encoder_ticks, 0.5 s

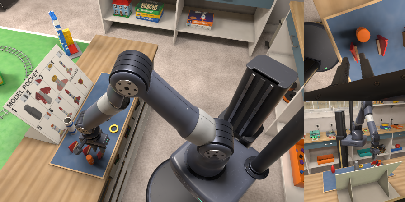R joints 52 51 90 0 39 94, 337 -358 76, 0 0 -100, 55 -83 0, 24. Torso joints 553. Base. Camera 445 115 970, -41 -46 -79, -75 67 0
2643,2631,3070,2049,2493,3116,24,553,0,0,2048

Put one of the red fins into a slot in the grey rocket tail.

2643,2685,3062,2050,2446,3116,21,553,0,0,2048
